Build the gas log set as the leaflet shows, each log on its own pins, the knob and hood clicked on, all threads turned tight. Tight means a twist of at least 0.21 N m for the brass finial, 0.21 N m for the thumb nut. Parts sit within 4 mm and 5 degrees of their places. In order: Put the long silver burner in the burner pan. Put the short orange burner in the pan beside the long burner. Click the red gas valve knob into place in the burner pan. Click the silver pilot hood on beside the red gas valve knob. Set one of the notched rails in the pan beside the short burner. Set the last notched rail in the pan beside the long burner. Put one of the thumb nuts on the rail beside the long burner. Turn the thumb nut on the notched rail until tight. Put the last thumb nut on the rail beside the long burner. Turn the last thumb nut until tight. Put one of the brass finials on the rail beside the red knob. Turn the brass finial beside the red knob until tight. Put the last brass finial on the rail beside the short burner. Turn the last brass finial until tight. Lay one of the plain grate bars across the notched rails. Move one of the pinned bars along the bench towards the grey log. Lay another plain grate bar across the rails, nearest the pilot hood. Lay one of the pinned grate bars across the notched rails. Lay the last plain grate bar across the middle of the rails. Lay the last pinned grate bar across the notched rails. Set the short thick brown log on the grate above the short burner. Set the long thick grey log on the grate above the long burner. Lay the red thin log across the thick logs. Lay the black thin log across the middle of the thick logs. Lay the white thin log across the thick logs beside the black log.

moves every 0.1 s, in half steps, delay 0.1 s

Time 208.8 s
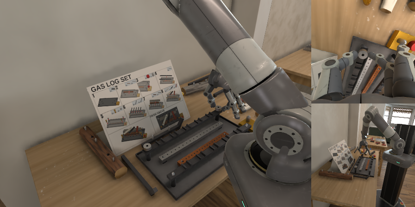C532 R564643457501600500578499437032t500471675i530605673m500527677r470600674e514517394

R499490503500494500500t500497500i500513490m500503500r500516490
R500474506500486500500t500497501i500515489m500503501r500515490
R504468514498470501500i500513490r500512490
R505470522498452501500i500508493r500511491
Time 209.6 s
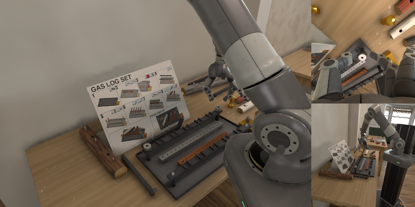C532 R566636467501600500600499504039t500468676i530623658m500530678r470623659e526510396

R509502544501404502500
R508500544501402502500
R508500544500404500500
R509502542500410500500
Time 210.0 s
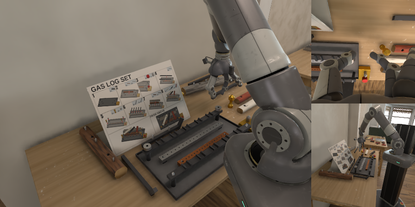C532 R567637477501600499570500572040t500467676i530625657m500530678r470624657e537510402

R506502536501422502500
R506500530501436502500
R505498522501452502500
R502500514500468500500
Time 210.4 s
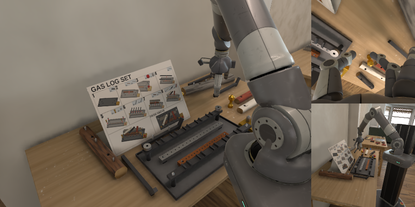C532 R569637483500600499529500596040t500467676i530625657m500530678r470625657e543512406

R500500506502484499500
hold
hold
hold
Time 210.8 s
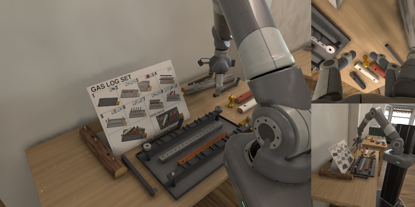C532 R569637485501600500518500598040t500467676i530625657m500530678r470625657e545512407

hold
B495500500
B481500500
R504500500 B466500500
B459500499
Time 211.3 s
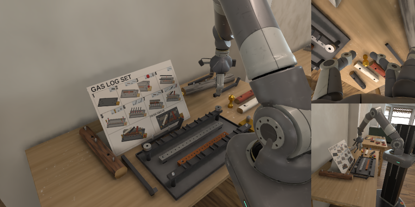C532 R573637485501600500518500598040t500467676i530625657m500530678r470625657e552512407

B461500499
B473500499
B489500500
hold
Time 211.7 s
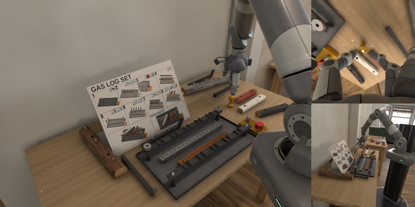C532 R590637486500600500519500598040t500467676i530625657m500530678r470625657e565512408

hold
hold
hold
hold
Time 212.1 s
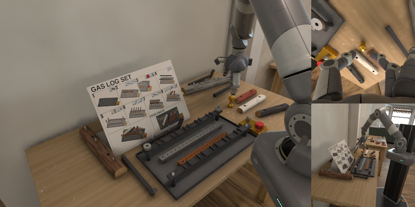C532 R589637486500600500519500598040t500467676i530625657m500530678r470625657e564512408

R500502500
R500510500
R499522498
R497536499
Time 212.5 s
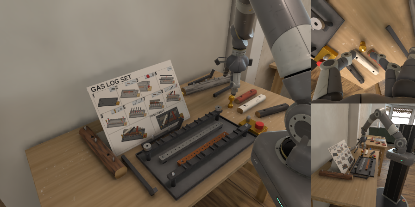C532 R588638486500600500519500598040t500467676i530625657m500530678r470625657e564513409

R497542499
R499538498
R501532497
R500520500
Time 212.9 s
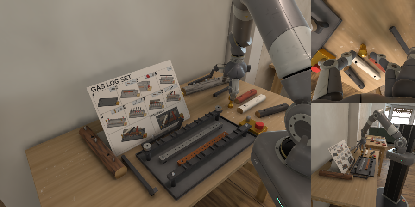C532 R588646485501600500518500598040t500467676i530625657m500530678r470625657e564516411

R500508500t500504500m500496500
R500502500t500505500m500495500
R502502499t500505500m500495500
R500502500t500505500m500495500
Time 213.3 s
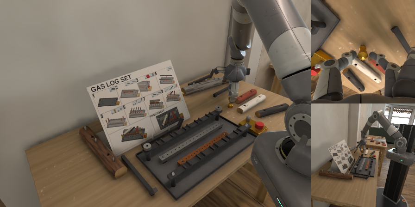C532 R588649485501600500519500598033t500471676i530625657m500527678r470625657e564517413

Rt500505500m500495500
Rt500505500m500495500
Rt500502500i500499500m500497499
Rt500506498i500495504m500489496r500496504
Rt500511496i500493506m500482493r500493506
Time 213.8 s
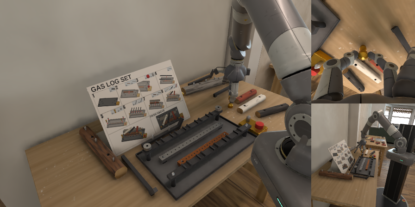C532 R588649485501600500519500598026t500474676i530625657m500524679r470625657e564517413

R499498498500498500500t500513495i500492506m500479492r500493506
R501482491500490500500t500514495i500492506m500479492r500492506
R501464480500480500500i500492506r500492506
R497446462501462502500i500492505r500492506
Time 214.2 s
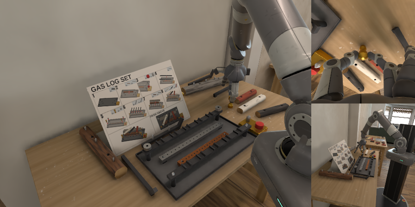C532 R588648485501600500515500599024t500475676i530616664m500522678r470617663e564516412

R496436443500444500500i500492505r500492505
R497444425500424500500i500492505r500492505
R495460414498410501500i500492505r500492505
R496470406498402501500i500492504r500492505
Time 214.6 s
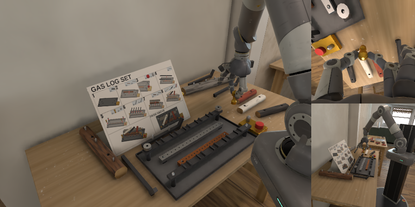C532 R587635470500600501464499593023t500475676i530605671m500522678r470606671e572500395

R494472403497400499500i500491504r500493504
R494476403499400498500
R494478403498400501500
R496484406498402501500
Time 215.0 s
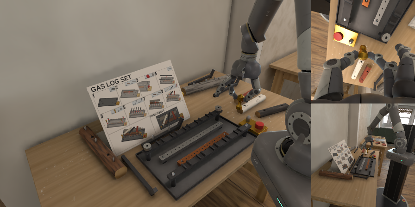C532 R586630449500600501409499542023t500475676i530596675m500522678r470599675e580490376

R496488411497406499500
R494496422497422499500
R496502439498438501500
R498506460498456501500
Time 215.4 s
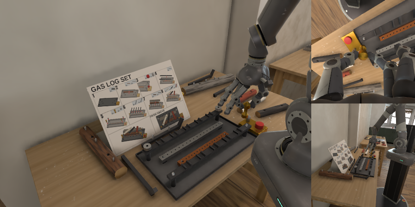C532 R585628430500600501403500477023t500475676i530596675m500522678r470599675e583486363

R499506477500474500500
R499502487500488500500
R500500496
hold
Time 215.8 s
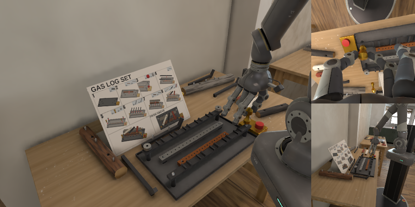C532 R585629426499600501409500460023t500475676i530596675m500522678r470599675e583485361

hold
hold
hold
R500500500
R503504501499500498500
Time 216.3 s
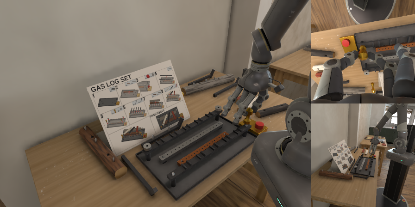C532 R585629426499600500408500460023t500475676i530596675m500522678r470599675e583485361

R503508501
R503510501
R502510499
R500508500
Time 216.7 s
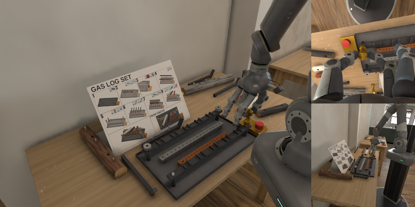C532 R585632426500600500408500460023t500475676i530596675m500522678r470599675e583486364

R500506500
hold
hold
hold
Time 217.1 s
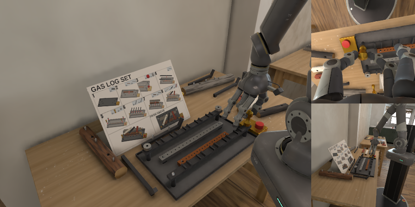C532 R586633426500600500408500460023t500475676i530596675m500522678r470599675e583486365

R497500499499542498500t500515495i500499501m500479492r500499500
R497500499499584498500m500478491
R500498500500598500500t500516494r500499500
R500500500500600500500r500497501
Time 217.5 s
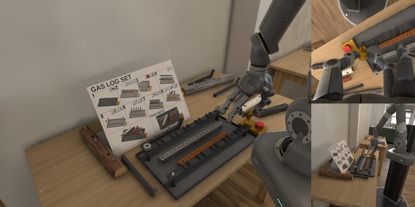C532 R585633426500600500400501510023t500475676i530595676m500522678r470597675e582486365

R500500500500598500500
R500498500500598500500
R500498500500598500500
R502498499500598500500
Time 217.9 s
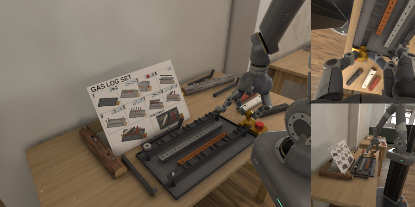C532 R585633426500600500435500576023t500475676i530595676m500522678r470595676e580486365

R502498499499598498500
R502500499499598498500
R502500499500598500500
R504498498500598500500
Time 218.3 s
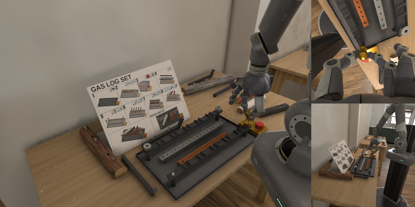C532 R585633427500600500496500600023t500476675i530595676m500522678r470595676e579486365

R504498498500596500500
R503500497498598501500
R505500496498598501500
R505498496500598500500e499500498
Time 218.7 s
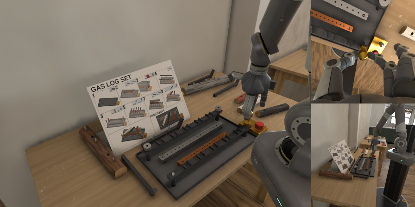C532 R585633427499600500573501569023t500476675i530595676m500522678r470595676e577487366

R502498495500598500500
R504500494498598501500
R502500495498598501500
R501498493500598500500
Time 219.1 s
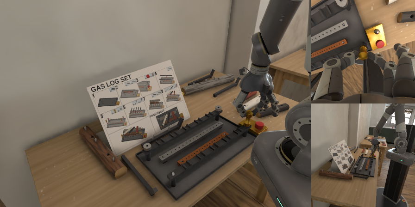C532 R586633427499600501600501500023t500476675i530595676m500522678r470595676e575487366

R501498493500598500500
R501500493498598501500
R500500494498600501500
R500500494498602501500t500513496m500482494e490502498
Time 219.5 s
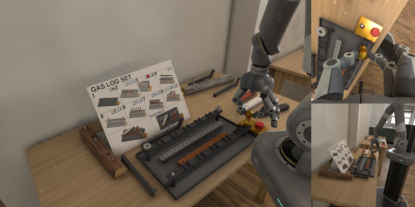C532 R586633427500600501572501430023t500475676i530595676m500522678r470595676e572487365

R500500494500602500500t500505499m500493498
R498500494500598500500t500499500m500501500
R498500494498566501500t500498500m500502500
R498502496498526501500t500497500m500503500
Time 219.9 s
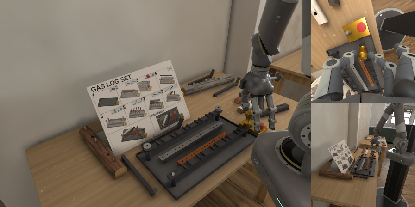C532 R586633426500600501512501401027t500472676i530595676m500523678r470595676e569487365

Rt500497499m500504500
Rt500497499i500514493m500505500r500513493
Rt500497499i500517491r500520489
R500498500500492500500t500498500i500517490r500522486
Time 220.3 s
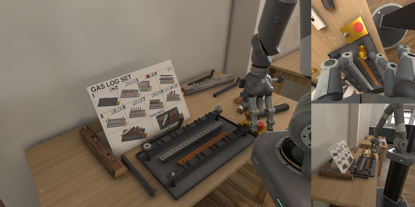C532 R586633426500600501510501400035t500469675i530605671m500527678r470605671e569488365

R501498502500454500500t500499500i500516489r500517488
R503500501500414500500i500514490m500501500r500511491
R503500501500400500500i500510492r500507494
R501500502500400500500
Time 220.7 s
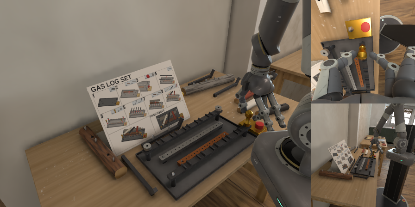C532 R586633426500600500560500420037t500468675i530622659m500529678r470622659e572487365

R501500502502400499500i500503497
R501500502500400500500r500501499
R501498502500400500500
R499498503500402500500
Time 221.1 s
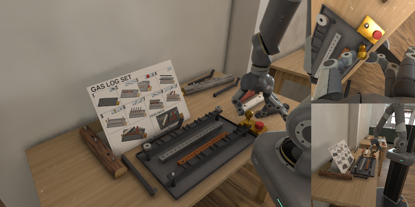C532 R586633426500600500597500476037t500468675i530622659m500529678r470624657e574487365

R500500500500402500500
R500500500500400500500i500504496
R498500501500400500500
R498500501500400500500
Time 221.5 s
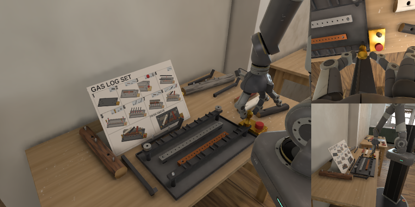C532 R586633427500600500581500559037t500468675i530622659m500529678r470624657e577487365

R500500500500402500500
R500500500501402502500
R500500500501400502500
R500498500500400500500
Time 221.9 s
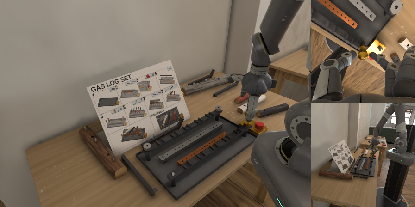C532 R586633427499600500517500599037t500468675i530622659m500529678r470624657e579487366

R500498500500402500500
R500500500500402500500
R500500500500400500500
R500500500500400500500
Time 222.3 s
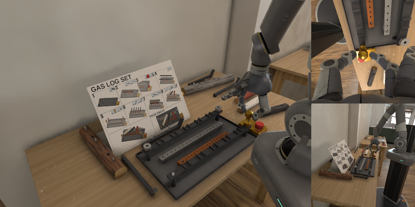C532 R586633427500600500443500582037t500468675i530622659m500529678r470624657e580486365

R500500500500400500500
R500500500500402500500
R499500498500402500500
R499500498500400500500
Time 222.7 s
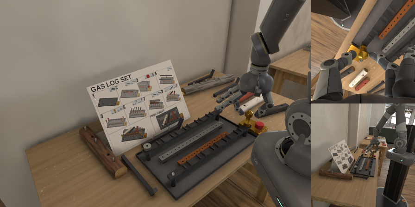C532 R586633427500600500402500519037t500468675i530622659m500529678r470624657e581486365

R500500500500400500500t500502500i500502498m500498500
R500500500500400500500t500504500m500495500
R500500500500400500500
R500500500500424500500t500504500i500503497m500496500
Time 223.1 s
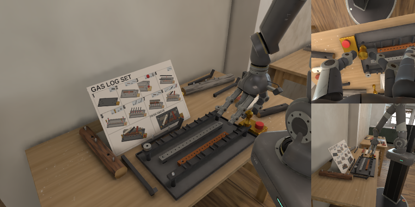C532 R586633427500600500417500444031t500471675i530621660m500525678r470624657e583486365

R500500500500466500500t500504500m500496500
Rt500504500m500495500
Rt500504500m500501500
Rt500502500m500495499r500500501
R500500500500524500500t500507498i500501499m500486495r500496503
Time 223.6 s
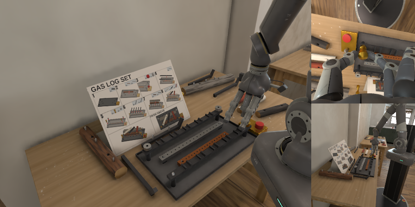C532 R586633427500600500426500432027t500474676i530621661m500524678r470624657e583486365

R500500500500564500500t500512495i500497502m500477491r500493506
R500500500500592500500t500514495i500494505m500476491r500493506e503500503
R501500502500600500500t500515495i500493505m500476491r500492506
R503500501500600500500i500495503m500477491r500492506
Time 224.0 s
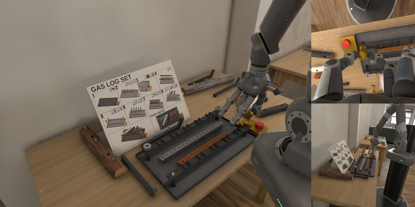C532 R586633427500600500402500478023t500475675i530614666m500522678r470618662e583486366

R501498502500600500500i500496503r500492506
R501500502500600500500t500514495i500493504r500492505
R501500502500598500500i500493504r500492505
R501500502500598500500i500496502r500492505
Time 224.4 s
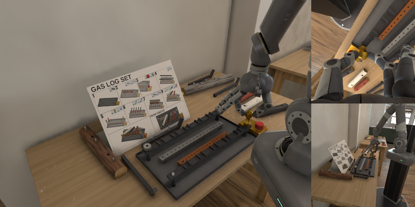C532 R586633427500600500415500553023t500476675i530607671m500522678r470608669e581486366

R503500501500600500500i500496502r500492505
R503500501500598500500i500495503r500492504
R503500501500596500500
R503500501500596500500
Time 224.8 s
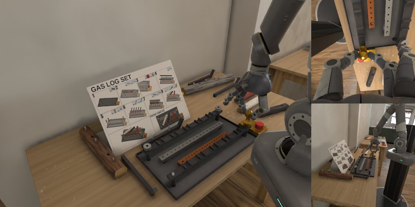C532 R586633427499600500475500597023t500476675i530601674m500522678r470599675e580486366

R503500501500596500500r500497501
R503500501500594500500
R502500499499594498500
R502500499499596498500
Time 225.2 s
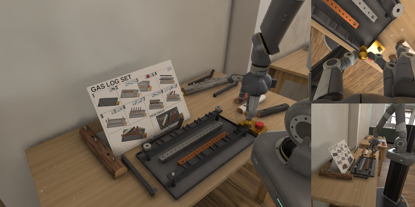C532 R586633427499600501547500588023t500475675i530599675m500522678r470595676e578486366

R502500499500598500500
R502500499500600500500
R502500499500600500500e497500499
R502500499500600500500
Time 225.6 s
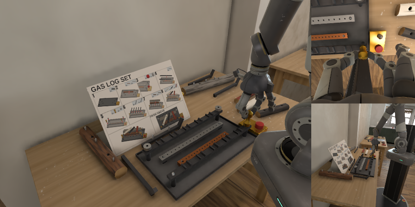C532 R586633427500600501592500540023t500475675i530599675m500522678r470595676e576487366

R502500499500600500500
R502500499500600500500
R502500499500600500500
R500500500500600500500
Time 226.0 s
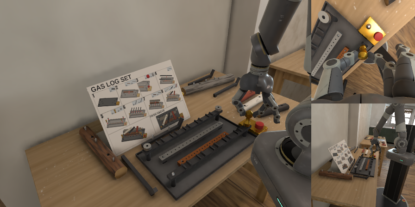C532 R586633427500600501589500455023t500475675i530599675m500521678r470595676e574487365

R500500500500604500500t500511496m500483494
R500500500500604500500t500504499m500494498
R500500500500600500500t500499500m500501500
R500500500500568500500t500498500m500502500
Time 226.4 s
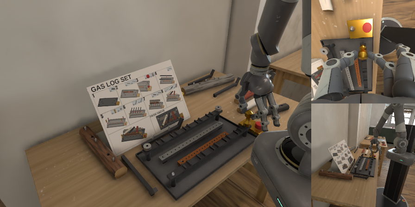C532 R586633427500600500531500405025t500475676i530599675m500522678r470595676e569488366

R500500500498526501500t500496500m500503500
Rt500496500m500503500
Rt500495500i500512492m500505500r500514493
Rt500498500i500519488r500520489
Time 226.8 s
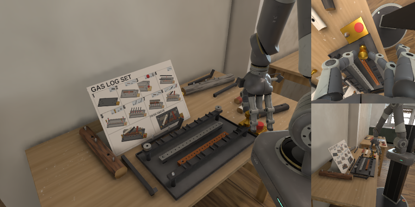C532 R586633427500600500510500400032t500471676i530599675m500526678r470595676e568488366

R500500500502476499500t500499500i500519487r500520488
R500500500502432499500i500514489m500501500r500516489
R502500499500404500500r500511491
R502500499500396500500i500508493r500507494
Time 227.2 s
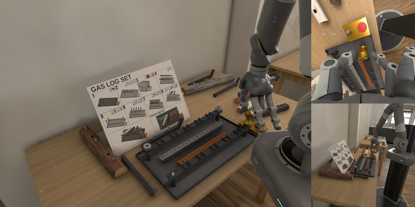C532 R586633427501600500543500410037t500469676i530617663m500529678r470619662e571487366

R500498500500396500500i500509492r500504496
R500498500500398500500
R500500500500400500500i500504496
R500500500500402500500
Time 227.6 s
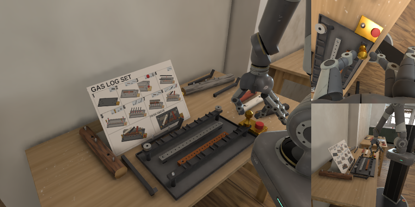C532 R586633427500600501595500468037t500469676i530623659m500529678r470624657e574487365

R500500500500402500500i500503497
R500500500500402500500
R501500502500404500500
R500500500500404500500
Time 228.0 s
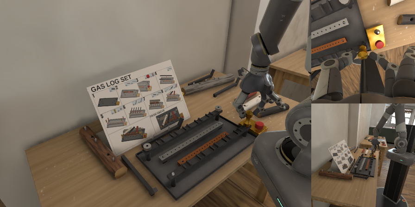C532 R586633427500600501590499543037t500469676i530622659m500529678r470624657e577487365

R500500500500404500500
R500500500500406500500
R500500500500406500500
R500500500498406501500
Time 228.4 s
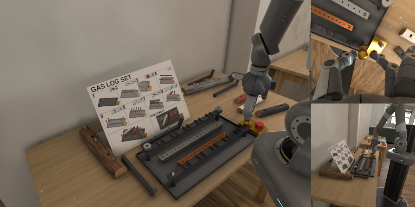C532 R586633427500600501538499593037t500469676i530623659m500529678r470624657e579486365

R500500500498404501500
R500500500501402502500
R500500500501402502500
R500500500500402500500
